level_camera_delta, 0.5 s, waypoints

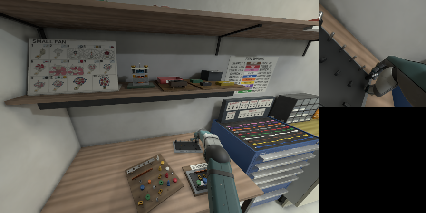R 352 701 799, 16 98 9, 6 -10 99, 26, tips 15 27 125, 21 68 125, 4 67 125. Base. Camera 736, 0 39 92, 100 0 0

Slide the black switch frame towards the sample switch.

R496501494499499500482t500500500i499468486m500500500 B500500500
